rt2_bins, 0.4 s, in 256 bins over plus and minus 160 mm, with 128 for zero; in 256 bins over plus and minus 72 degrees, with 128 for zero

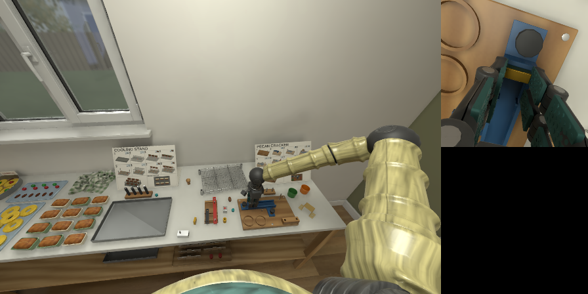R 568 -363 70, 0 -1 -100, 98 -21 0, 28. Base. Camera 133 -27 868, 77 -24 -60, -30 -95 0

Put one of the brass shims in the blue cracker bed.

0 128 128 128 128 128 128 157 128 128 128
